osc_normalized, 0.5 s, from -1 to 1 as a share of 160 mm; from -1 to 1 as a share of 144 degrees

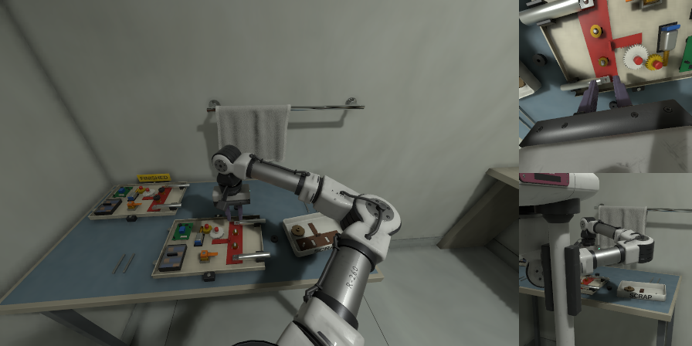R 671 56 64, 0 -1 -100, -4 100 -1, 28. Base. Camera 258 -5 520, 83 -5 -56, -6 -100 0

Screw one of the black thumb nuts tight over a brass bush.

[0.587, 0.012, -0.103, -0.001, 0.000, 0.036, 0.39, 0.000, 0.000, 0.000]
